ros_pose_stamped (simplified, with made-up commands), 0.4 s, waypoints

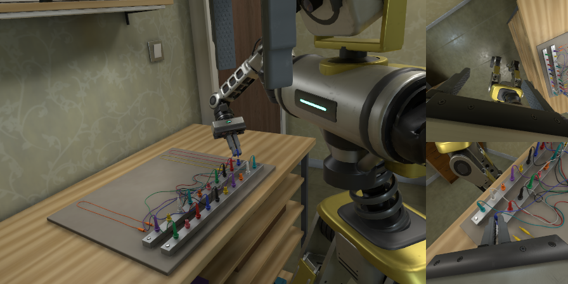R 74 -510 876, 1 74 -67, 100 -1 0, 6. L 295 173 1268, 0 0 -100, 0 -100 0, 110. Base. Camera 411 460 1312, -24 -90 -36, -95 29 -10
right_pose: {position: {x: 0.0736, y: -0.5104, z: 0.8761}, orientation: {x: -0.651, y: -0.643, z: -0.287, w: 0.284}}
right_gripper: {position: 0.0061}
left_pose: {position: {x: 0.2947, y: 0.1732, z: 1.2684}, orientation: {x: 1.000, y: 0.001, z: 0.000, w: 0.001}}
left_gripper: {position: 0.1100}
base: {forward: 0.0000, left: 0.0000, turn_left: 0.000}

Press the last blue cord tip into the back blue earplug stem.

right_pose: {position: {x: 0.0739, y: -0.5096, z: 0.8660}, orientation: {x: -0.651, y: -0.643, z: -0.287, w: 0.284}}
right_gripper: {position: 0.0001}
